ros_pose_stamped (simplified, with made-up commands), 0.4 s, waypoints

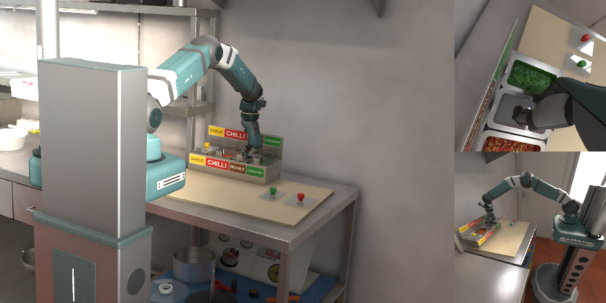R 726 52 900, 24 56 -80, -30 -74 -61, 0, tips 37 50 117, 21 42 64, 5 42 112. Base. Camera -958 -843 1395, 84 48 -25, 51 -86 5
pose: {position: {x: 0.7264, y: 0.0518, z: 0.9002}, orientation: {x: -0.929, y: 0.184, z: -0.069, w: 0.313}}
gripper: {position: 0.0000}
thumb: {thumb_x: 0.0369, thumb_y: 0.0497, thumb_z: 0.1175}
index: {index_x: 0.0206, index_y: 0.0419, index_z: 0.0638}
middle: {middle_x: 0.0052, middle_y: 0.0416, middle_z: 0.1120}
base: {forward: 0.0000, left: 0.0000, turn_left: 0.000}

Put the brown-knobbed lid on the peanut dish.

pose: {position: {x: 0.7236, y: 0.0515, z: 0.8999}, orientation: {x: -0.930, y: 0.183, z: -0.068, w: 0.312}}
thumb: {thumb_x: 0.0343, thumb_y: 0.0498, thumb_z: 0.1174}
index: {index_x: 0.0209, index_y: 0.0410, index_z: 0.0645}
middle: {middle_x: 0.0052, middle_y: 0.0420, middle_z: 0.1128}
